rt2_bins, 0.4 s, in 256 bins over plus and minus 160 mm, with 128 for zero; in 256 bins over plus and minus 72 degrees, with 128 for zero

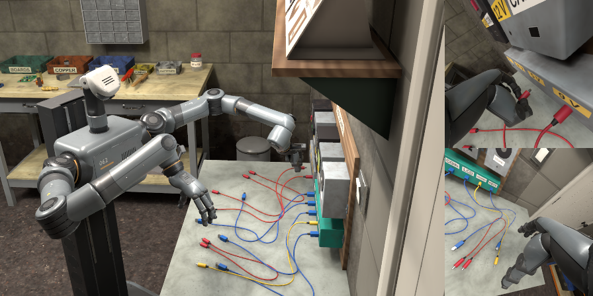R 503 -49 201, 0 0 -100, 100 0 0, 96, tips 17 -13 122, 29 106 123, 6 107 125, -18 107 121. L 551 547 78, 16 9 -98, 24 -97 -4, 0, tips 31 -34 107, 25 -55 110, 6 -45 64, -14 -43 56. Base. Camera 1256 -959 1002, -52 73 -45, 82 57 -3

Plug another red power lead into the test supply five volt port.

0 128 128 128 128 128 128 0 128 128 128 128 128 128 128 128 128 128 128 128 135 132 128 126 133 123 254 128 128 128 128 128 128 128 128 128 128 128 128 128 128 128
